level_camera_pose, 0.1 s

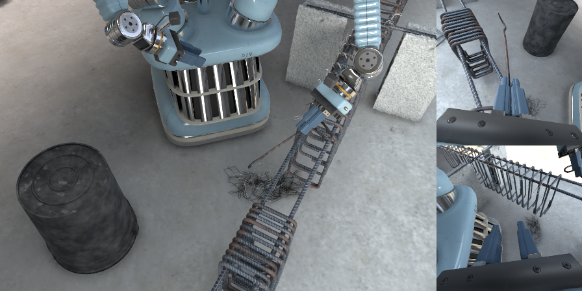R -60 697 851, 77 59 25, 31 0 -95, 30. L 223 781 666, -66 65 -38, -44 9 90, 5. Camera 1275, 0 79 61, 100 0 0
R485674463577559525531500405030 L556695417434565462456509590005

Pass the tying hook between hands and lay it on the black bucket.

L547691427431564466462508592000
